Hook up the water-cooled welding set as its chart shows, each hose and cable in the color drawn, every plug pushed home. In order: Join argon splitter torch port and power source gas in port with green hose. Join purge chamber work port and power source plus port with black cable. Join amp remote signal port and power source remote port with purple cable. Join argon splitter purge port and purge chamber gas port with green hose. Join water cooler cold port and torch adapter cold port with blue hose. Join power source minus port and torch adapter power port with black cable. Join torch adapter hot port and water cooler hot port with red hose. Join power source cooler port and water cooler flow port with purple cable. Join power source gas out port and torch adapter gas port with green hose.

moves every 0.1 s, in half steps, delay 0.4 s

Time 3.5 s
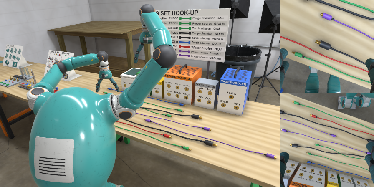C526 R504581505500600499402500518126t500425646i512574647m488574647e517559442 L430645561500600500598500482126t500575645i512426647m488426647e357601563

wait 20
R496502502500498503500
R491506505501494506500
R486512511501490511500e506504502
R479516514503486515500e506504502
R472518516505484519500e510506503
R465518518505480525500e513508506
R458518520506478531500e515510507
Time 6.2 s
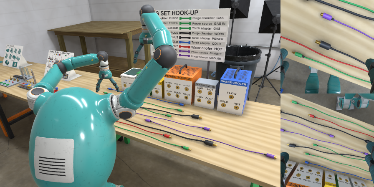C526 R503582506497600500401497515126t500425646i512574647m488574647e518559442 L430645560500600500598500482126t500575645i512426647m488426647e357601563

R450520524508476535500e516512508
R444516524510476539500e518514510
R439512525512476543500e521516509
R433506525512478549500e524520512
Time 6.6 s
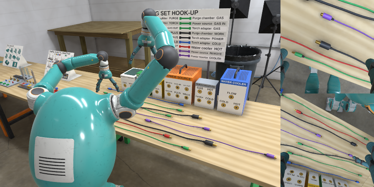C526 R495585510480598501402480502126t500425646i512574647m488574647e520560443 L430645560500600500598500482126t500575645i512426647m488426647e357601563

R430500526514480553500e525522510
R430492526516484557500e527524511
R433482528516488559500e527526511
R437472534516494562500e528528513
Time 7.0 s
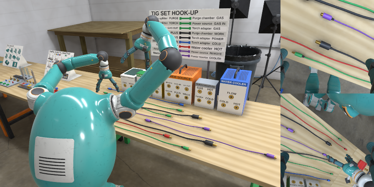C526 R482588515452588502413453482126t500425646i512574647m488574647e523563445 L430645560500600500598500482126t500575645i512426647m488426647e357601563

R444466540515502567500e530530514
R457460547513510567500e530532514
R471460554511518566500e529536516
R485464563506524562500e529538516
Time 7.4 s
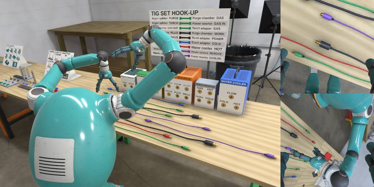C526 R466585521420560504442425467126t500425646i512574647m488574647e528568448 L430645560500600500598500482126t500575645i512426647m488426647e357601563

R500472572500532560500e527538517
R513486583491540555500e527540517
R523502589483546546500e526540516
R532518588477548538500e524540515
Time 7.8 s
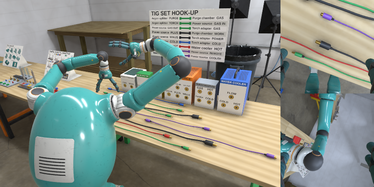C526 R457576532402515516480409463126t500425646i512574647m488574647e534574451 L430645561500600500598500482126t500575645i512426647m488426647e357601563

R534530582472546529500e521540515
R538536574468542520500e519538515
R538534567465540515500e517538517
R537528559466536511500
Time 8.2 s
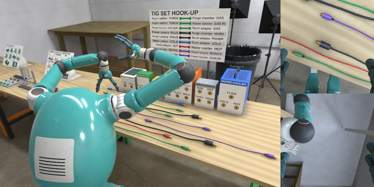C526 R461573550412483544505404472126t500425646i512574647m488574647e540582455 L430645561500600500598500482126t500575645i512426647m488426647e357601563

R538524552465532508500
R534522543464528507500
R525522536462522505500e510530532
R515530525462516503500
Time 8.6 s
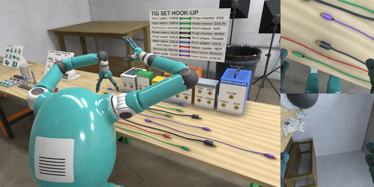C526 R469581566433486572514401493126t500425646i512574647m488574647e544591458 L430645561500600500598500482126t500575645i512426647m488426647e357601563

R506534515460512498500
R498542506457508496500e502518542
R488548498454504496500e497512549
R481560495451502494500e495508550
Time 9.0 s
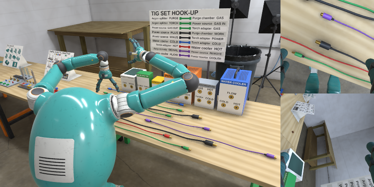C526 R476587575447505585519403517126t500425646i512574647m488574647e547598464 L430645561500600500598500482126t500575645i512426647m488426647e357601563

R478572495447502493500e492506558
R478578495445502494500e485500563
R480580496445502494500e482498563
R479578494449504490500e479492560
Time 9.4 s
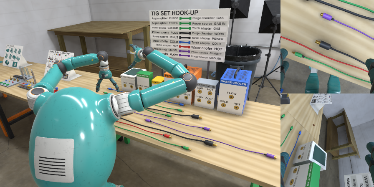C526 R474597576452534581518413547126t500425646i512574647m488574647e547602473 L430645560500600500598500482126t500575645i512426647m488426647e357601563

R482570488452504487500e475482557
R485562483454504483500e473478553
R489552478458506479500e470478553
R493544477462506477500e469476547
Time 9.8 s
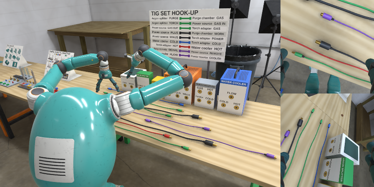C526 R470615575455565561515438577126t500425646i512574647m488574647e545602486 L430645561500600500598500482126t500575645i512426647m488426647e357601563

R499536476465506477500e470474540
R505528475468506476500e469470534
R506520477472506474500e470468530
R509514476475504474500e471470526
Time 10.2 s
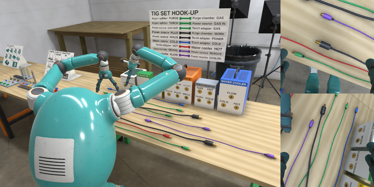C526 R467628570468587538511464593126t500425646i512574647m488574647e539598497 L430645561500600500598500482126t500575645i512426647m488426647e357601563

R510510478478506477500e474470520
R511506480482506478500e476474517
R511500483485506480500e477476515
R511500486487506481500e481484513
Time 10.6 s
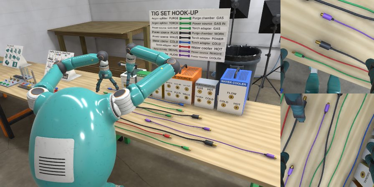C526 R469634564486598517510484598126t500425646i512574647m488574647e533592505 L430645561500600500598500482126t500575645i512426647m488426647e357601563

R510496488490504484500e482482509
R509496489492502488500e488486506
R506496492493502489500e488486506
R504498495496502492500
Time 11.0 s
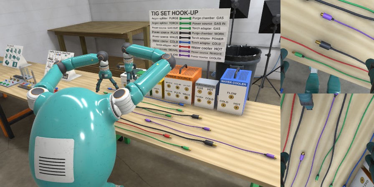C526 R472635560502600504513495599126t500425646i512574647m488574647e528587509 L430645560500600500598500482126t500575645i512426647m488426647e357601563

R503500497498502496500
hold
hold
hold
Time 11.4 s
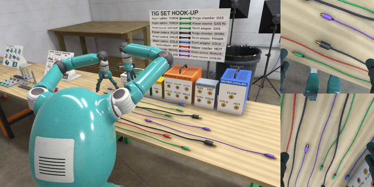C526 R474634557512599499515500599126t500425646i512574647m488574647e524583510 L430645560500600500598500482126t500575645i512426647m488426647e357601563

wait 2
L500502497497500500500
L498502493494502498500
L498502490491502498500e493496499
L496504486488502498500e490496500
L495502483485504496500e487498500
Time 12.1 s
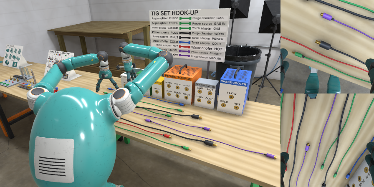C526 R474634557512599498516500599126t500425646i512574647m488574647e524583510 L430645560500600500598500482126t500575645i512426647m488426647e357601563

L494504482483504496500e484500500
L495500481481502495500e483496499
L496502476478502492500e482502500
L496498473475502490500e477500500
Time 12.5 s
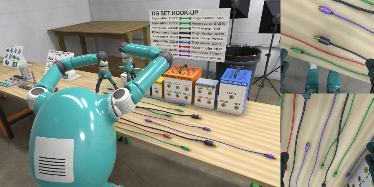C526 R474634557512599498516500599126t500425646i512574647m488574647e524583510 L430646558501600492598497480126t500575645i512426647m488426647e356601563

L496496471472502490500e477502500
L498490470470502489500e476498498
L498490470467500486500e473502499
L500480472467498484500e471498497
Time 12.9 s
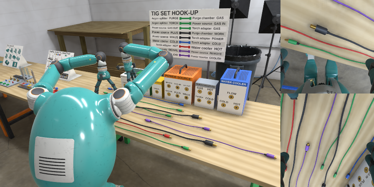C526 R474634557512599498516500599126t500425646i512574647m488574647e524583510 L429646553506597477597489479126t500575645i512426647m488426647e352601563

L503476471465496482500e471502497
R500500500 L506470474464492478500e467504496
L506464479462490477500e465502495
L507460485462488477500e464500494
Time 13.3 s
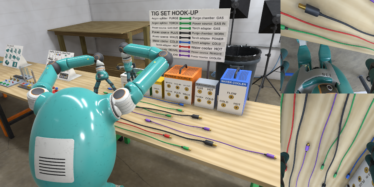C526 R474634557512599498516500599126t500425646i512574647m488574647e524583510 L429644546515589456595475483126t500575645i512426647m488426647e347601563

L511452493462484474500e462500493
L513444503461478471500e461502491
L513440516461474471500e458500489
L514440530463470470500e460498488
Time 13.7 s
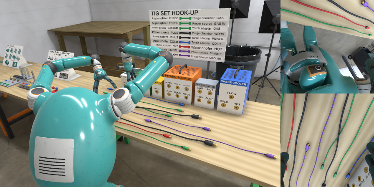C526 R474634557512599498516500599126t500425646i512574647m488574647e524583510 L430636540531570436591458497126t500575645i512426647m488426647e340601562

L515438545463466470500e457498486
L515434558463458470500e456500485
L519436575467450471500e457496483
L527448587473444476500e470492486
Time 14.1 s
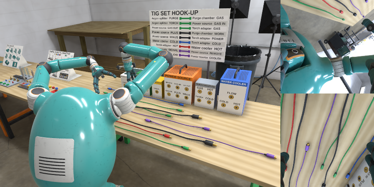C526 R474634557512599498516500599126t500425646i512574647m488574647e524582510 L434623541555542427578443526126t500575645i512426647m488426647e332601560

L536460589481442485500e482486490
Re500500500 L543482581489444494500e492480491
L540498574493446502500e498480493
L533506571497446507500e502478494
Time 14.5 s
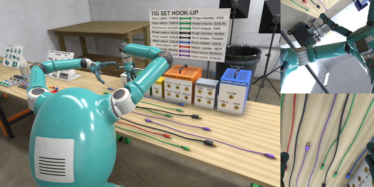C526 R474634557512599498516500599126t500425646i512574647m488574647e524583510 L438609556583510444549440563126t500575645i512426647m488426647e324600557

L523514570498446512500e503472493
L511522568497448516500e503472493
L497528567495448522500e500472490
L483536566494446523500e500474490
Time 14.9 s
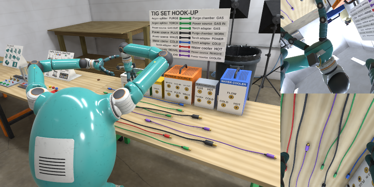C526 R474634557512599498516500599126t500425646i512574647m488574647e524583510 L447605575598504482517444581126t500575645i512426647m488426647e322596555

L467540563493446525500e499474489
L452542553490448531500e499468486
L438554545487448536500e499470486
L425556535487450538500e499470486
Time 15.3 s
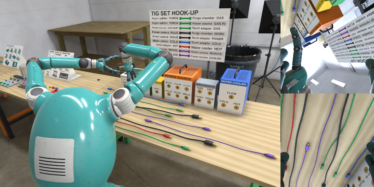C526 R474634557512599498516500599126t500425646i512574647m488574647e524583510 L448611591597517520492447584126t500575645i512426647m488426647e322591554

L413558525487452541500e499472486
L405556513486454543500e499474486
L396556498483458546500
L389548484484460549500
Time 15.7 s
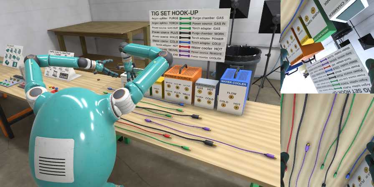C526 R474634557512599498516500599126t500425646i512574647m488574647e524583510 L436622602576540552471449581126t500575645i512426647m488426647e322585551

L382540474481460549500
L376532466478456546500
L368520465475448537500
L362506470476426517500
